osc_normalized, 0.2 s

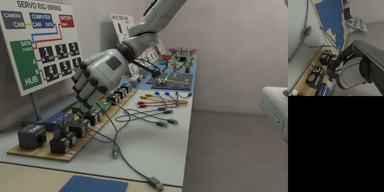R 732 141 101, 67 3 -74, -1 100 2, 0, tips 28 53 176, 31 82 177, 8 53 98, -14 52 85, -30 52 80. Base. Camera 396 795 344, 21 -94 -28, -98 -22 1

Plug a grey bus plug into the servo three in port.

[0.091, 0.009, 0.002, 0.000, 0.153, 0.016, 1.00, -0.008, -0.002, -0.002, 0.000, 0.000, 0.000, 0.000, 0.000, 0.000, 0.000, 0.000, 0.000, 0.000, 0.000, 0.000, 0.000, 0.000, 0.000]
